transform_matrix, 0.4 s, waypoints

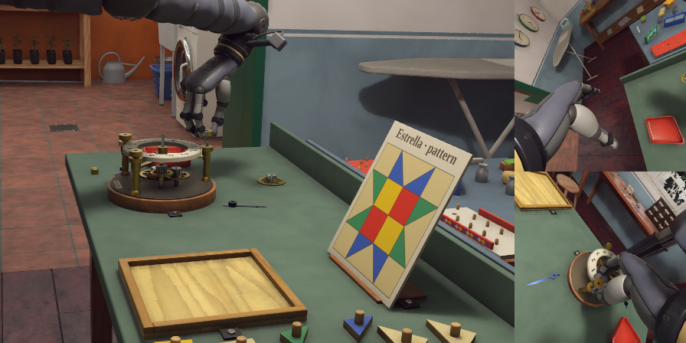R 541 -331 924, 0 0 -100, -99 -13 0, 15, tips 15 32 125, 24 63 125, 6 62 125, -10 43 56, -22 42 51. L 630 -25 1109, 0 0 -100, -100 0 0, 96, tips 15 12 123, 21 -106 124, 4 -106 125, -13 -107 122, -28 -104 102. Base. Camera -137 -1465 1230, 55 79 -28, 83 -56 5
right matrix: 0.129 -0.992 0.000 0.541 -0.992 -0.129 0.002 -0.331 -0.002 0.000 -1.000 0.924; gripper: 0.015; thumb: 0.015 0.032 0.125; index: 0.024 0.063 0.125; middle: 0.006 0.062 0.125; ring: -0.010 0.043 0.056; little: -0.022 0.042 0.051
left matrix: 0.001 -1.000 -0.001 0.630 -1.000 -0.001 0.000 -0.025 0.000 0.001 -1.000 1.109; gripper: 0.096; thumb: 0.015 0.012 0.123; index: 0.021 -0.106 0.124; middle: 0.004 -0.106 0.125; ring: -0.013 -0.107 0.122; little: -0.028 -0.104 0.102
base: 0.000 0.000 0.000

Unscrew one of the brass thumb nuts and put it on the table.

right matrix: -0.030 -1.000 0.000 0.533 -1.000 0.030 0.002 -0.341 -0.002 0.000 -1.000 0.928; gripper: 0.001; thumb: 0.017 0.044 0.121; index: 0.023 0.058 0.123; middle: 0.006 0.056 0.122; ring: -0.011 0.043 0.056; little: -0.021 0.041 0.051
base: 0.000 0.000 0.001
